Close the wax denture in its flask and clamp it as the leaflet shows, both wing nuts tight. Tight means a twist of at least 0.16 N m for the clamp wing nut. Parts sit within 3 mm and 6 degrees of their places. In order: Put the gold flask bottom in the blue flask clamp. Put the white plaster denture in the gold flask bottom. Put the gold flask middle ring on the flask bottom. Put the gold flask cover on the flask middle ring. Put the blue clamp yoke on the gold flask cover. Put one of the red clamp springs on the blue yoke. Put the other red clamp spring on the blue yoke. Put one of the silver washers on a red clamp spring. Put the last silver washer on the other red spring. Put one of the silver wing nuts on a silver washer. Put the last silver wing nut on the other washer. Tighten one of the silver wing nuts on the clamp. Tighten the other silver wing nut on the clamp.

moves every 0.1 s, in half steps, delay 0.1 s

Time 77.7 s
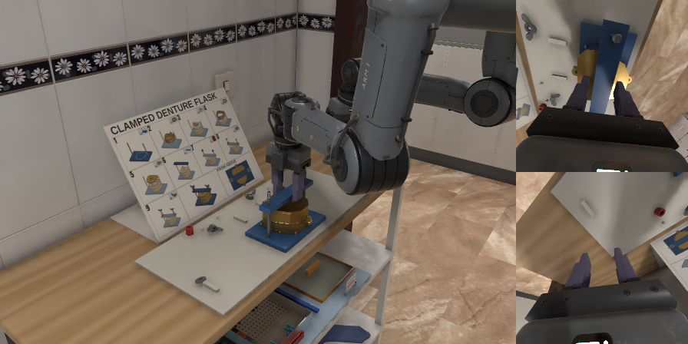C526 R558624553481597515410489458044e623569473 L519632489500600500578500438046e542568401

hold
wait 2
R471506486499500498496 L497466497
R440516471495502495500 L492432492499502502500
R418526460492504492500 L478418481501504504500
R408536451489504487500 L464418467503506505500
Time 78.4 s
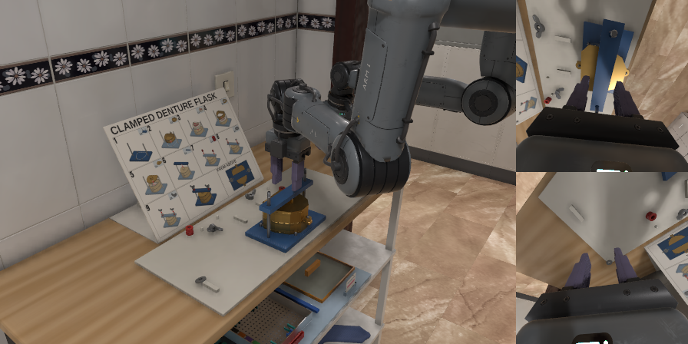C526 R549627549484598513409491459044e623569477 L518622487499600501578501437045e542568400

R404544448485504486500 L442438446505508505500
R406548451485504486500 L422464428504510507500
R413552453489504489500 L413488418506512510500
R426552461492504492500 L411504417506514510500
R451550474493502494500 L411516417506514510500
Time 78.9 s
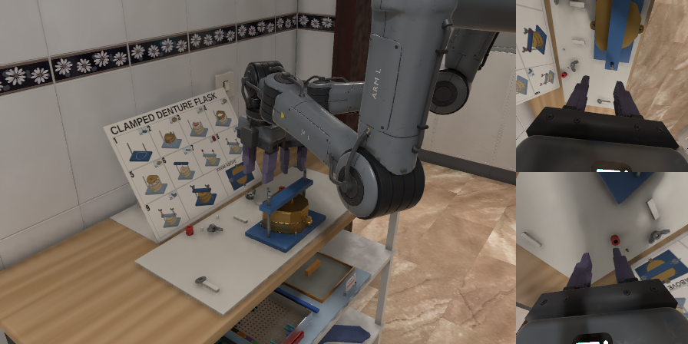C526 R524640536498600502407499464040e604567490 L499611470492599507571510430045e543569387

R473542486497500497500 L409522418505514512500
R490524493 L411528419505512512500
L412532419506512510500
L420532424504510509500
L428532432504508509500
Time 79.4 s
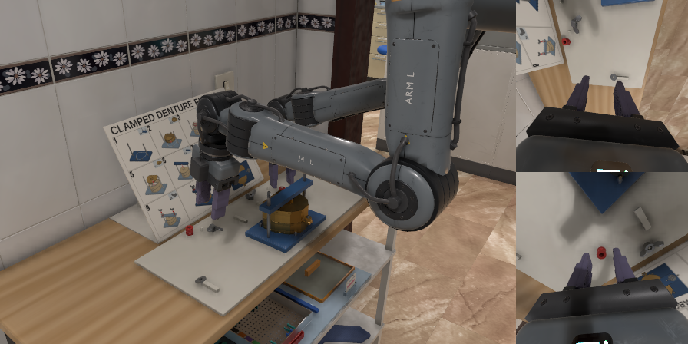C526 R519647532500600500407500464040e594564491 L475618447484598513560520423045e552569381

L442530446e497500510
L462526466501502504500e489502503
L478514483e492502500
Le498500499
L500500500500500500500
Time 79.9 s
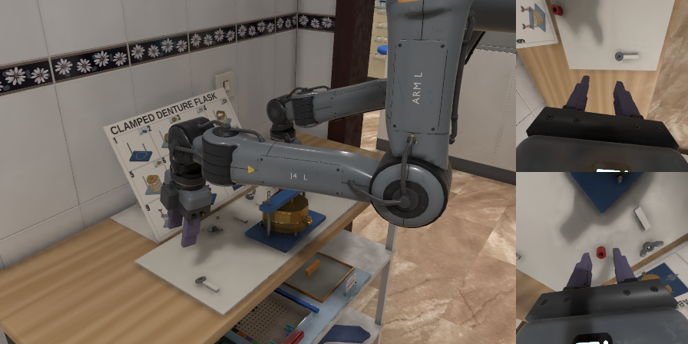C526 R519647532500600500407500464040e594564491 L463624436481597515557524421045e552569384

hold
R500500500
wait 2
R500508500
R499516502
R499522502
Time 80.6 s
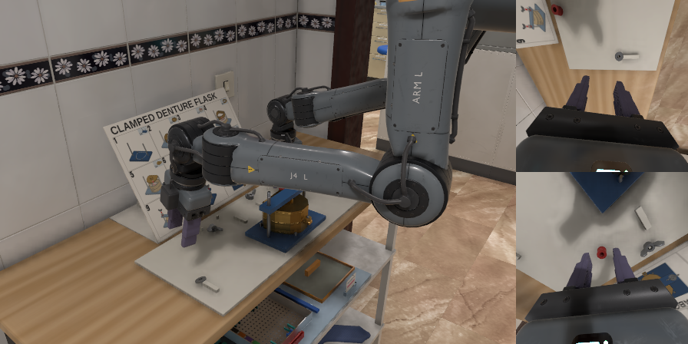C526 R519648533500600500407500464040e594564491 L464624436481597515557523421045e552569384

R500524500
R501520498
R500514500
hold
R500502500
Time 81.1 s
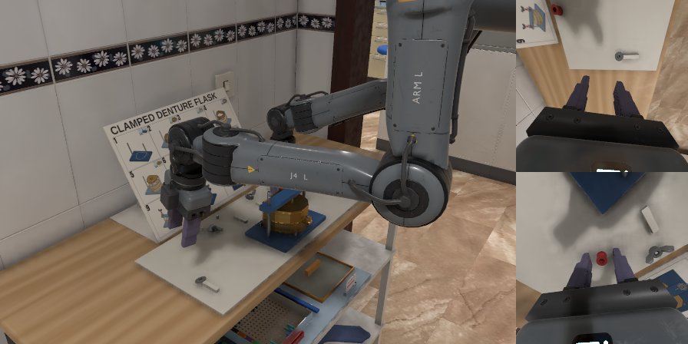C526 R519654533500600500407500464040e591563492 L464624436481597515557523421045e552569384

hold
hold
R502500501501500498460
hold
hold
hold
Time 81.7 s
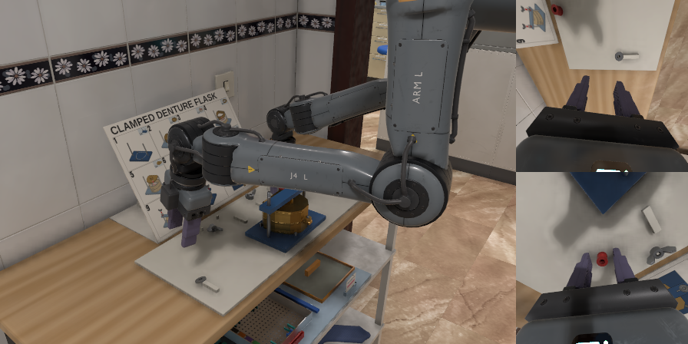C526 R519654533501600500407501464040e591563493 L464624436481597515557523421045e552569384

hold
hold
hold
hold
R503464490 L496506536497516503494
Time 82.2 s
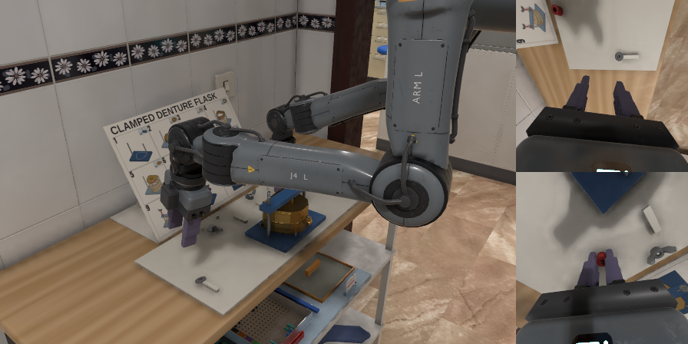C526 R519654533501600500407501464017e591563493 L464624436481597515557523421045e552569384

R508428477 L494514575492534508500
R519410455 L491522599488552513500
R527404433 L491532607483568516500
R532402422 L493540608481576517500
R533404420498498499500 L493544606481576517500e388476535
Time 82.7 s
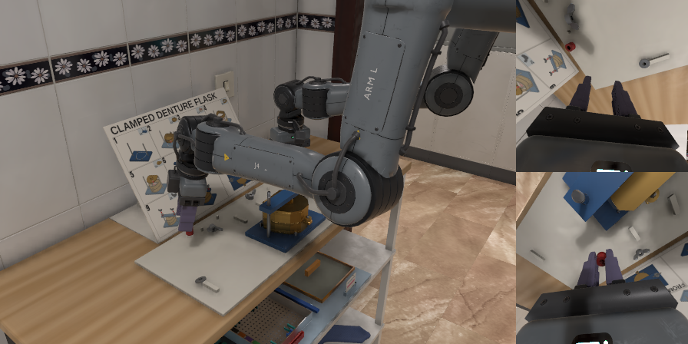C526 R524632521500600501407500464017e604567488 L461631459477596513513516402039e534568382

R529418425 L492548602483570516500
R527438435 L491552593484560514500
R519474453 L496550567489540509500
R512508470 L499542539495520505500
R507514481 L502526515
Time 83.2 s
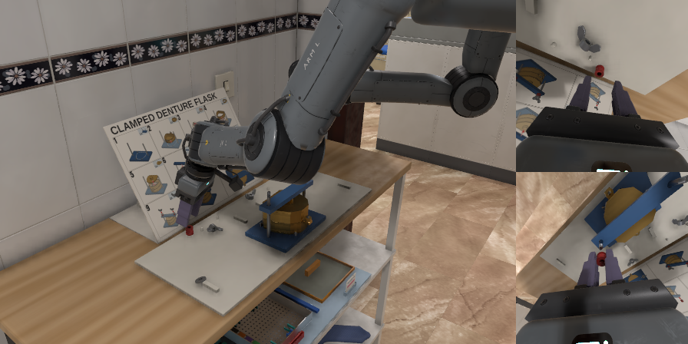C526 R530617506500600501407500463017e618569491 L459643481471595512463500407039e510561397

L500508506502504501500
hold
L499500502501500498500
hold
L499498502500500500500
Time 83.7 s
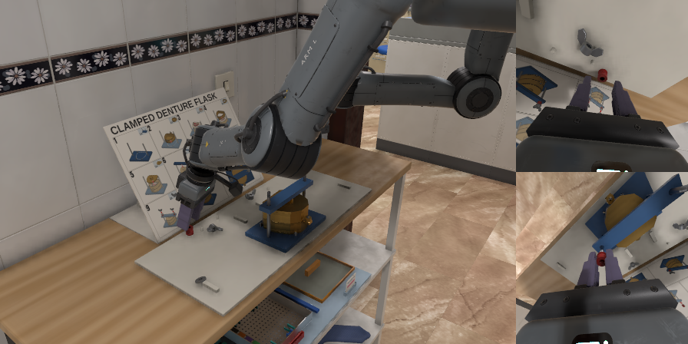C526 R531618503500600500407500463017e619569490 L459647483472595512459500409039e509560400

hold
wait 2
L500502500
R499504502 L501508498
R499506502 L500510500
R500506500 L500512500
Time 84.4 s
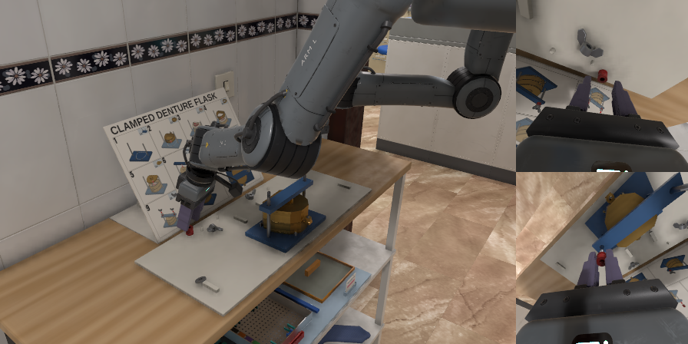C526 R531619504500600500407500463017e619569490 L459647483472595512459500409039e509560401

R500504500 L500512500
R500504500 L502510501
R500504500 L500510500
R500504500 L500512500
R500506500 L500512500
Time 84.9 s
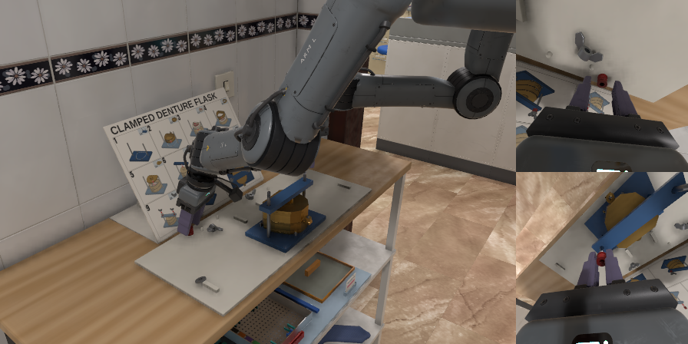C526 R531620504500600500407500463017e618569489 L459651483472595512459500409039e509560402

R500508500 L500510500
R500508500 L500508500
R500508500
R500510500
R500510500
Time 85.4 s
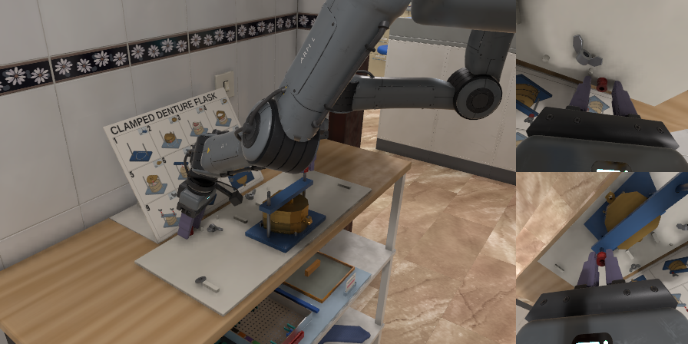C526 R531622504500600500407500463017e618569488 L459653483472595512459500409039e509560404

R500510500
R500510500
R500510500
R500510500
R500510500
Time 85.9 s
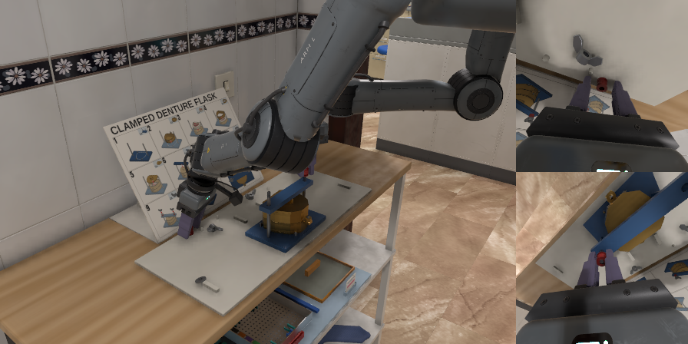C526 R531625504500600500407500463017e618569487 L459653483472595512459500409039e509560403

R500510500
R500508500
R500510500
R500510500
R500508500
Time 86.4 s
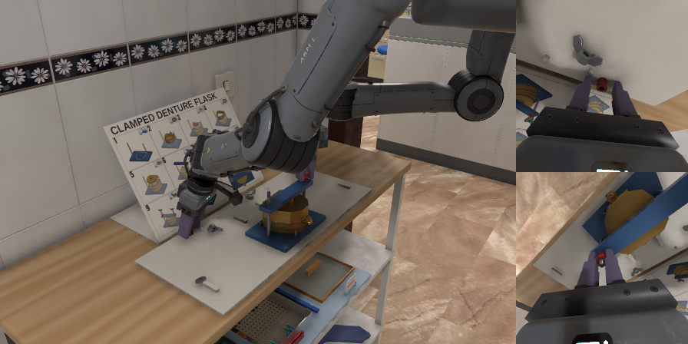C526 R531628504500600500407500463017e618569486 L459653483472595512459500409039e509560403

R500506500
hold
hold
R498500499500500500519 L500500500500500500460
hold
R500500500
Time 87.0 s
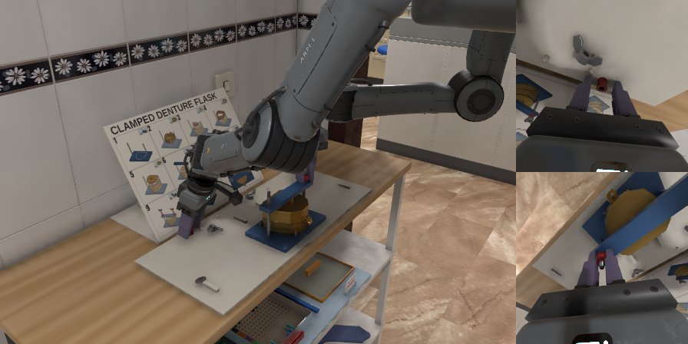C526 R531629504500600500407500463017e618569485 L459653483472595512459500409039e509560403

hold
hold
hold
hold
hold
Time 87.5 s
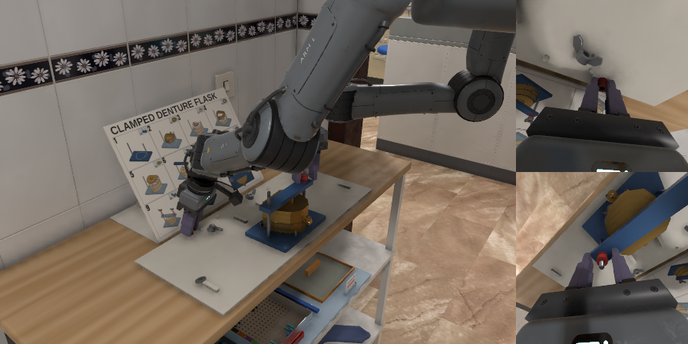C526 R531629504500600500407500463036e618569485 L459653483472595512459500409018e509560403

R503464505 L511472497500502500500
R506432514501500502500 L524442494500508500500
R519430536505500505500 L553430490499522498500
R534446557505500505500 L581428485499534498500
R550472582506500508500 L597430481499542498500
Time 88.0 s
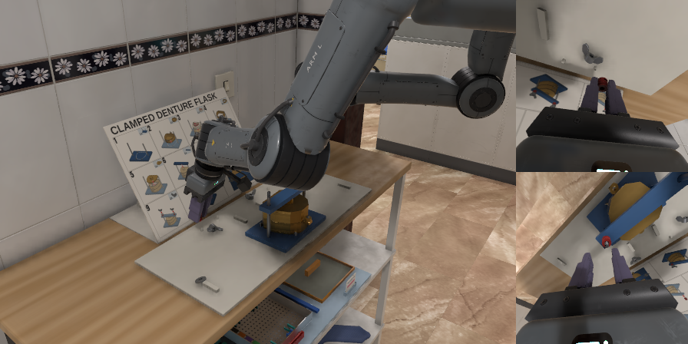C526 R533618508498600502407498463036e621569491 L465642482473595515452500412018e512562395

R556498603509500511500 L601432480499548498500e538514444
R561516610511500513500 L601430480500550500500
R559526610513500514500 L600432482500548500500
R558534605511500511500 L595440481500540500500
R556534599510500509500 L583452484502530501500
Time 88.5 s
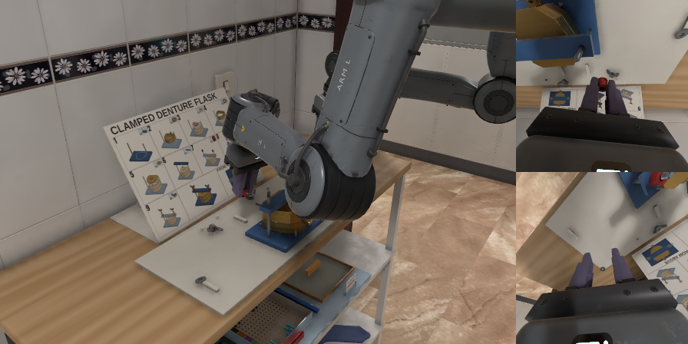C526 R549618538486598511408491463036e630569482 L495621476483595525417500444018e524566380

R545530575509500507500 L561478488500518500500
R532524550505500504500 L541502493500510500500
R515512529 L521506498
hold
hold
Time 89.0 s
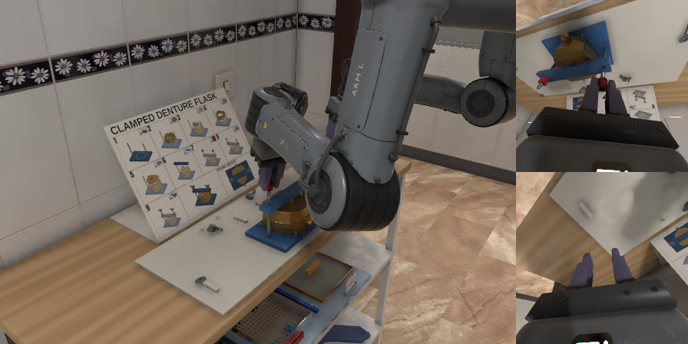C526 R558624553481597514408488462036e621569472 L507617474486595528411500455018e530567374

hold
hold
R500500500
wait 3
L500502500
L500504500
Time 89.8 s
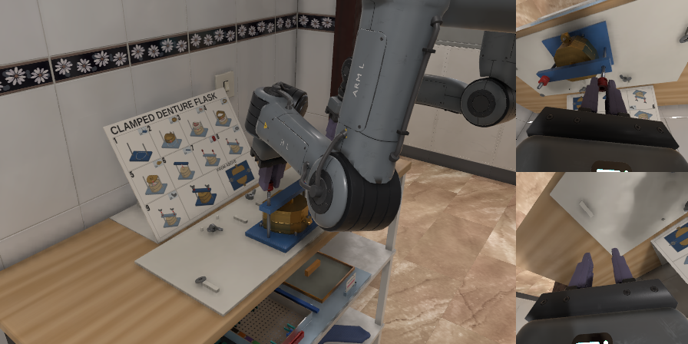C526 R558624553481597515408488462036e621569472 L508617474486595528411500455018e531567375

L499506502
L499508502
L500510500
L500510500
L498510499
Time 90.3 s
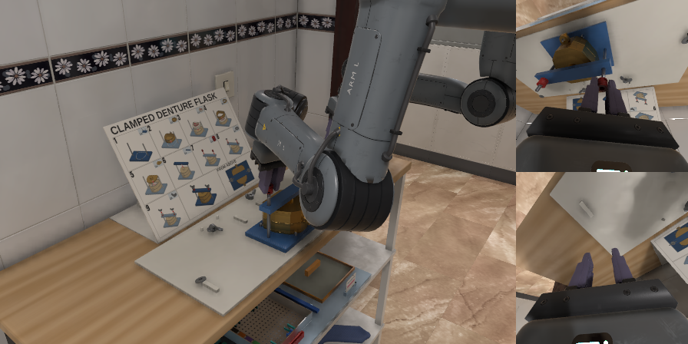C526 R558624553481597515408488462036e621569472 L508620474486595528411500455018e528567374

L500510500
L502510501
L500510500
L498510499
L500510500
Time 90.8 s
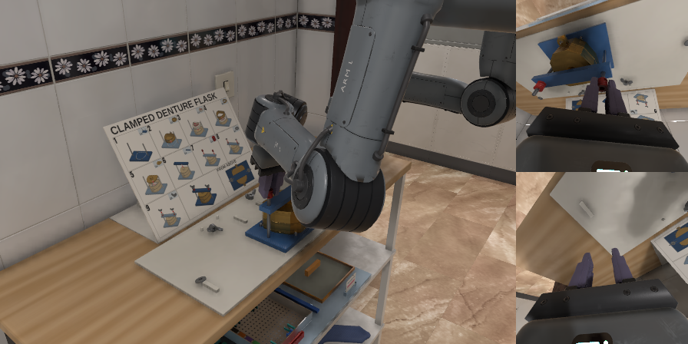C526 R558624553481597515408488462036e621569472 L507622474486595528411500455018e525566373

L500510500
L500510500
L500510500
L500510500
L500510500
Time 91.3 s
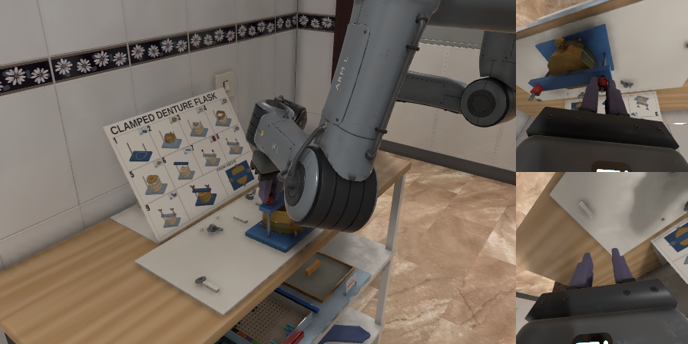C526 R558624553481597515408488462036e621569472 L507625474486595528411500455018e523565372

L500510500
L500508500
L500508500
hold
hold
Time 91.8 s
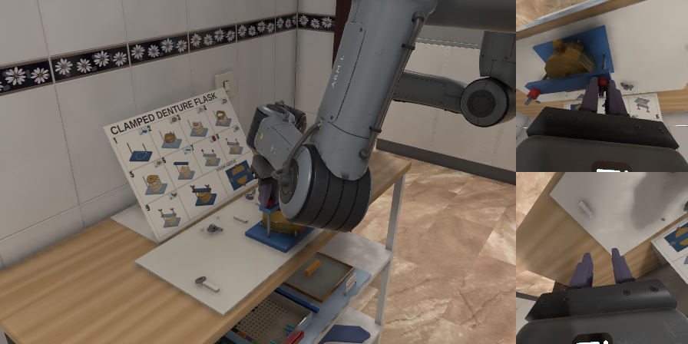C526 R558624553481597515408488462036e621569472 L507628474486595528411500455018e521564372

hold
L500502500500500500518
hold
hold
hold
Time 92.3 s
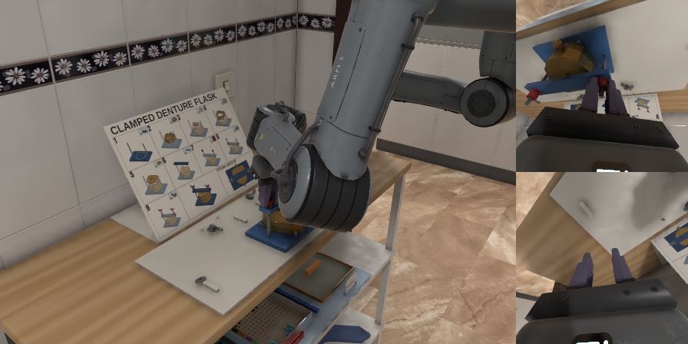C526 R558624553481597515408488462036e621569472 L507628474486595528411500455018e521564372

hold
hold
hold
hold
R479516523499502498506 L497464497501496498500
R456534546494502492500 L490430491499492498500
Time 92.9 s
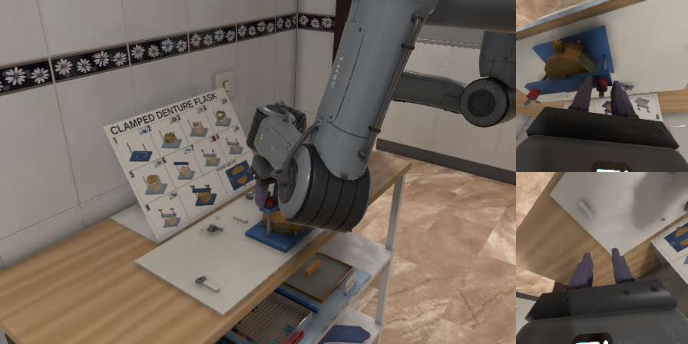C526 R558624553482597515408488462036e621569472 L507627474486595528411500455036e521564372

R438542566489500487500 L469428479499482496500
R432548572486500484500 L445446458500470494500
R433548569486502484500 L425474435498458493500
R439544562490502485500 L411498423498450491500
R451534551493500490500 L405516415499444489500
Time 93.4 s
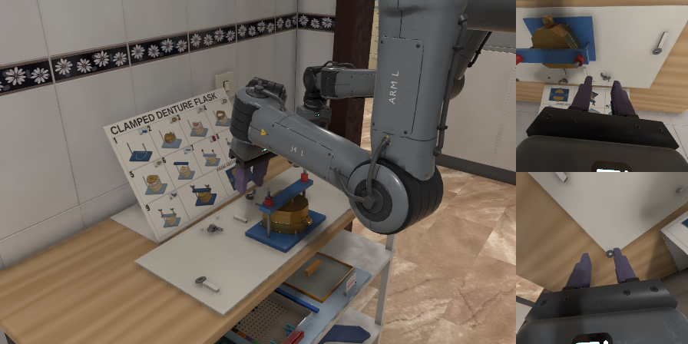C526 R540637571495600504407497464042e602565499 L494613463485596524426505433036e545569379

R464526540493500494500 L403528415500442492500e499500502
R480516521 L405534417500444494500e475500487
L408534420500450494500e469498485
L430530437501464496500e474498489
L448524454501478498500
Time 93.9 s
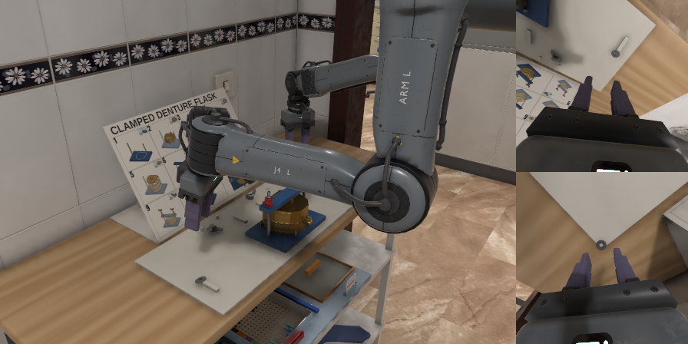C526 R533642578500600500406500465042e588556514 L469621441482597516468510406036e546569380

L470514475500490500500
hold
hold
hold
L500500500
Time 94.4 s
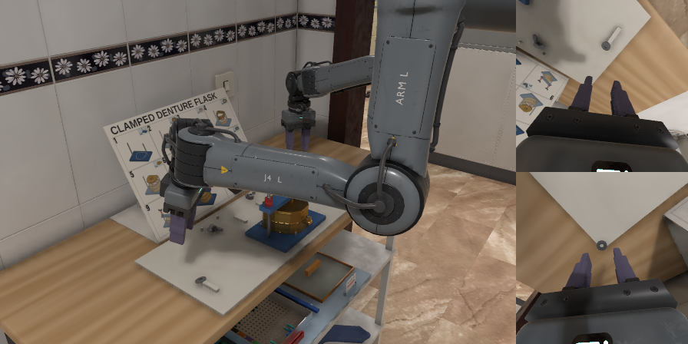C526 R533642578499600500407500465042e589556513 L464624437482597515475510404036e543569379

R500508500e501506502 L500508500e501508498
R500524500e501522502 L500522500e500522500
R500536500e499536502 L501534498e500536500
R500536500e500540500 L500536500e501540502
R500526500e500530500 L500528500e501530502
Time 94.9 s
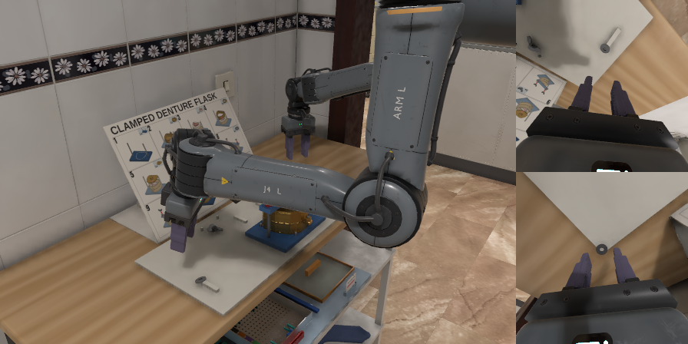C526 R533648578500600500407500465042e589560514 L464629436481597515475510404036e543573378

R500512500e500514500 Le499514502
hold
hold
L500502500
hold
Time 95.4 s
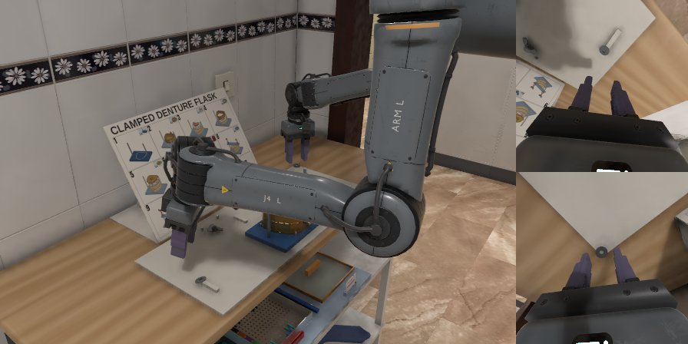C526 R533650578499600500407500465042e589564513 L464632436481597515475510404036e543577378

R500502500
R502510501
R502518499501500498500
R502520499
R500518500
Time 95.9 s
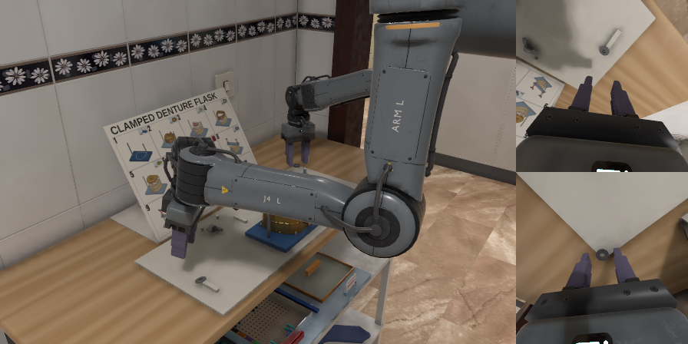C526 R534653578500600500407500464042e588564514 L464632436482597515475510404036e543577378

hold
R500502500
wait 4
R500502500
hold
hold
R500502500500500500460
R500502500500500500460
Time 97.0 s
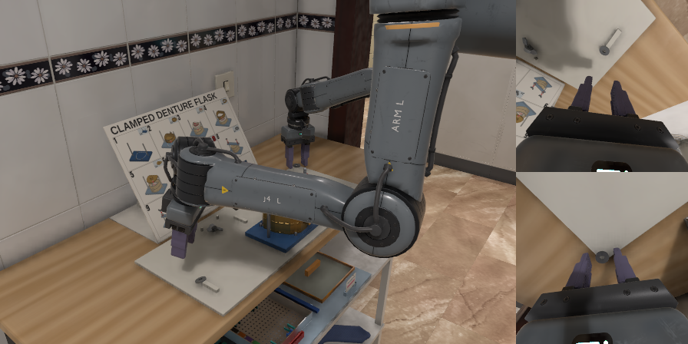C526 R534655578500600500407500464042e587563515 L464632436482597515475510404036e543577378

R500502500500500500460 L500500500
R502502501500500500464
hold
hold
hold
hold
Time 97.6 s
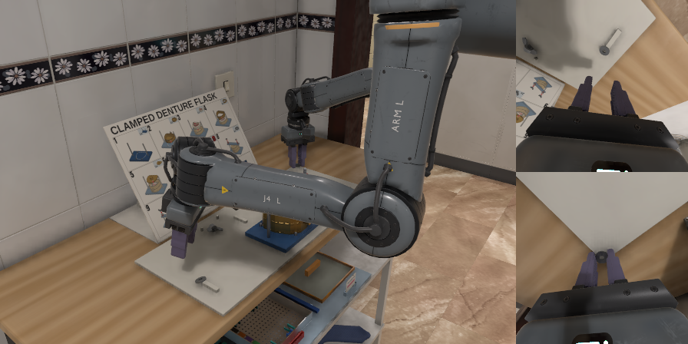C526 R534655578500600500407500464021e587563515 L464632436481597515475510404036e543577378

R500476485 L510518503486516492506
R499450466 L518536503472534482500
R496436434 L520542503464548473500
R494436403 L520542502460554466500
R494440380 L520538502463556461500
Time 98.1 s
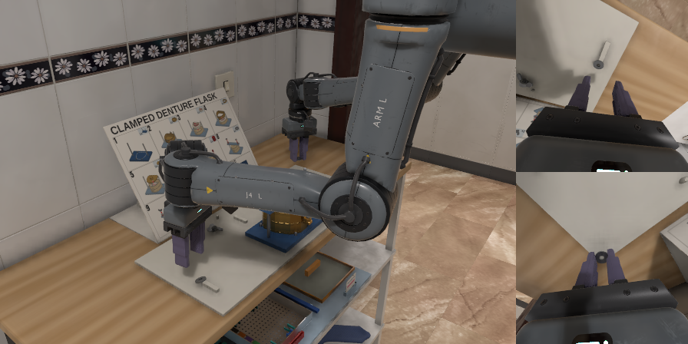C526 R534644568500600501407500464021e593569506 L467640437499600497449497414042e536577388

R493442376499498498500 L520536502470552460500
R493444376 L518534503478540469500
R493444376498498499500 L512528501485526479500
R494446372 L506516500491512487500
R496446374 L500506500
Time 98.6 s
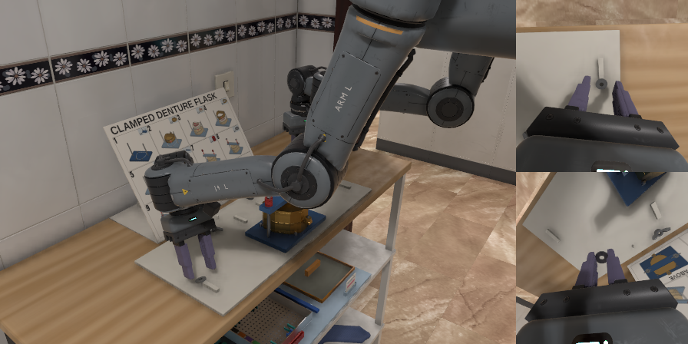C526 R532628534500600501407501463021e610576494 L472649437521593471420499440042e521573403

R496450381
R496460389 L500500500
R497484414
R497502443
R498506470
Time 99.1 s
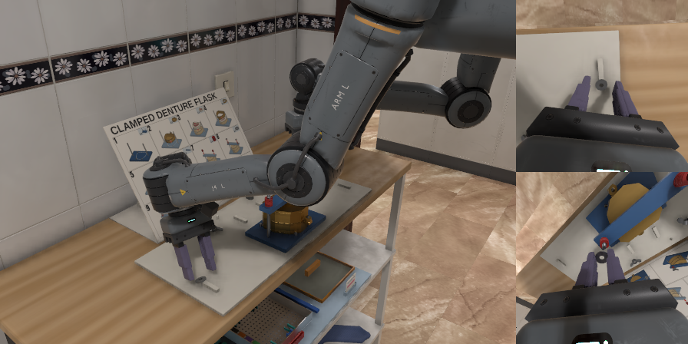C526 R532619506501600501407501463021e618577496 L471649437522593470420500440042e519572403

hold
hold
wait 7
R500498500
hold
hold
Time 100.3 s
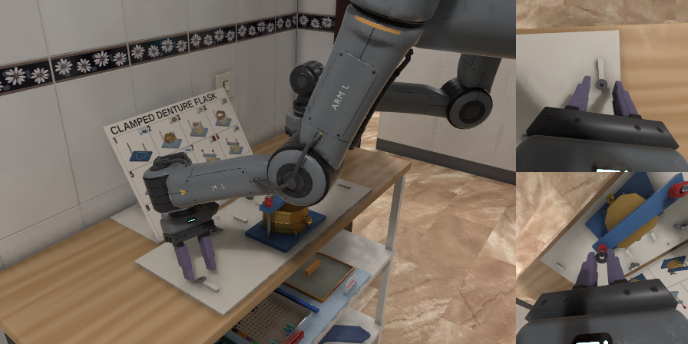C526 R531619503500600500407500463021e618577495 L471649437522593470420500440042e519572403

hold
L500500500509492511500
L498502499521482522500
L501504498527476528500
L498504501529476529500
L498504501525480522500
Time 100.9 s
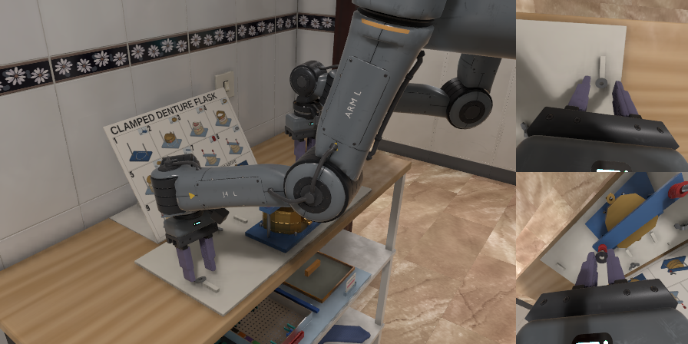C526 R531619503501600500407500463021e618577495 L471649437513597482426498433042e526575394

R498500501 L498504501519484514500
L498502501512492508500
hold
hold
L499500502500500500500
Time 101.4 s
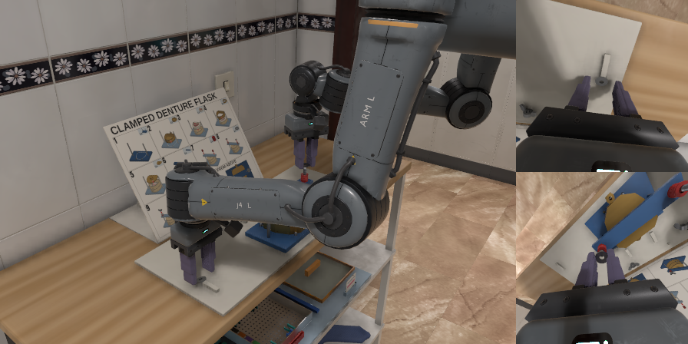C526 R531619503500600500407500463021e618577495 L471650438500600500437500423042e531576381

hold
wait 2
L500502500
R502502501 L499506502
R502504501 L498510501
R500504500 L498512499
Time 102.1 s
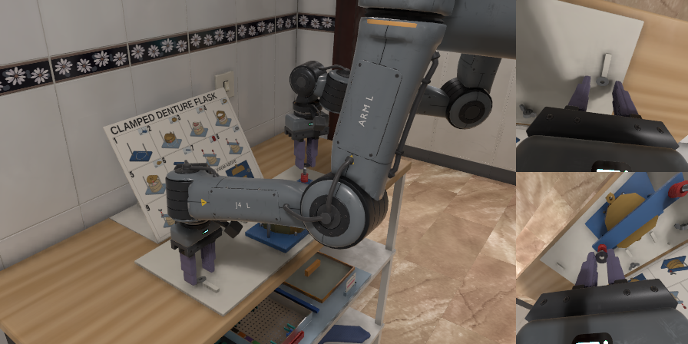C526 R531620504501600500407500463021e618577495 L471651438499600500437500423042e530576381

R500504500 L500512500
R500506500 L499510502
R500506500 L498510499500498500500
R500506500 L500510500
R500508500 L500506500
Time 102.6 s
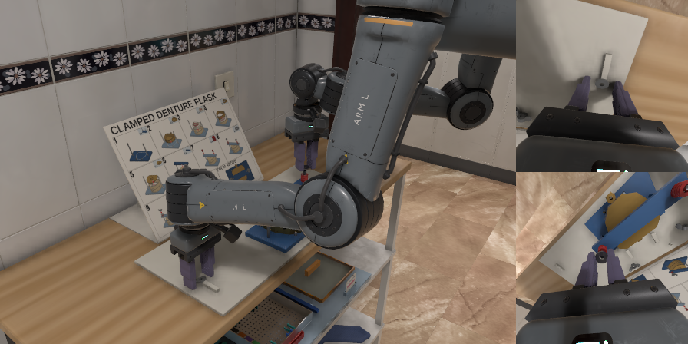C526 R531621504500600500407500463021e618577494 L470654438500600500437500422042e528576380

R500508500
R500510500
R500510500
R500510500
R500510500
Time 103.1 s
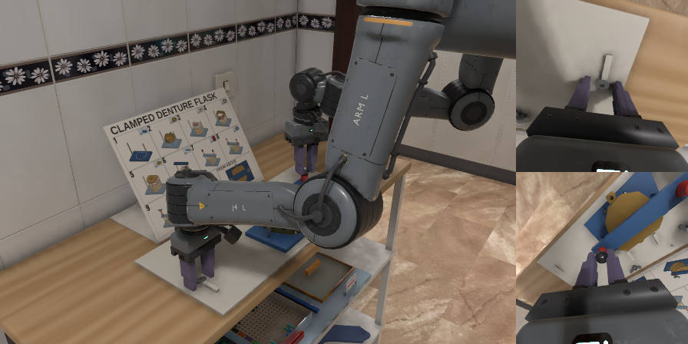C526 R531623504500600500407500463021e618577493 L470655438500600500437500422042e528576380

R501508498
R500506500
hold
hold
R501500498500500500517 L500500500498500499460
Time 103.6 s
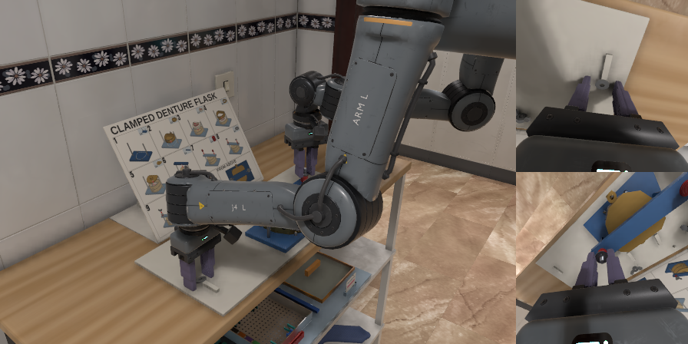C526 R531625504501600500407501463021e618577492 L470655438500600500437500422042e528576380

L500500500498500499460
L500500500500500500460
L500502500502500501464
R500500500
hold
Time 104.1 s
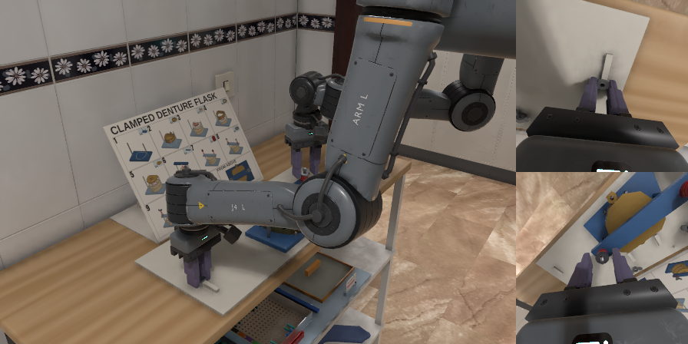C526 R531625503501600500407501463038e618577492 L470655438500600500437500422021e528576380

hold
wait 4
Re506502487
Re508502477
Re506502477
Re504502478
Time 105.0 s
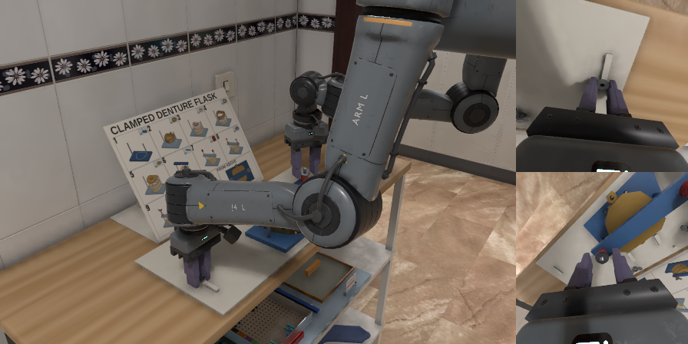C526 R531625503500600500407501463038e619577490 L470655438500600500437500422021e528576380

Re502502478
Re500500477
Re498500479
Re495500480
Re493500479
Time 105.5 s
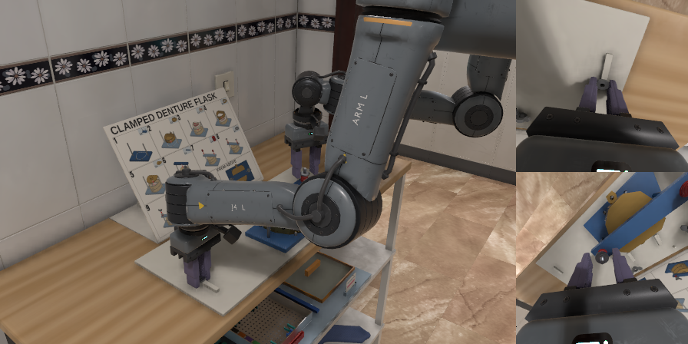C526 R531625503500600500407500463038e619578484 L470655438500600500437500422021e528576380

R499488502500502500497 L505486504
R495460503500506500500e483498485 L515458513500498500500
R484450512500512500500 L531434529500492500500
R467470522500522500500 L552424550498484499500
R449504534500538500500 L571420566498480499500
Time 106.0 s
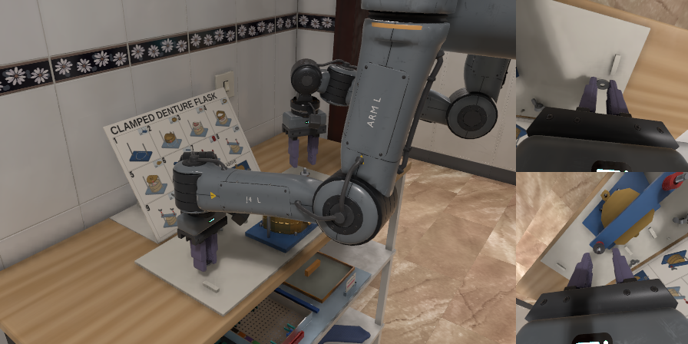C526 R529618505500600500405500470035e615577480 L475644442500600500441500419021e534577385

R431536545500558500500 L579422574498476499500
R421558553502574501500 L579424574498472499500
R417568553502582501500 L578424576500472500500
R421572553501580502500 L577430573500476500500
R426574550501572502500 L571442566501482498500e517496513
